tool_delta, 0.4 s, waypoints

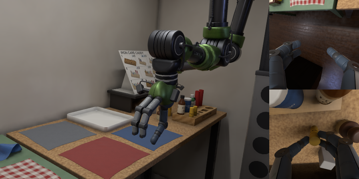R 239 349 1422, 0 100 0, -59 0 -81, 16, tips 0 -18 145, 12 16 146, -12 15 147. L 47 224 571, -32 86 -40, 54 52 67, 60, tips 0 39 145, 12 -38 146, -12 -38 146. Base. Camera 1226, 1 19 98, 100 -6 0

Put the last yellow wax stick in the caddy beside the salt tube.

R500500496500500500486t500509497i500494498m500492497 L500500500500500500501t500499500i500500500m500500500 B500500500
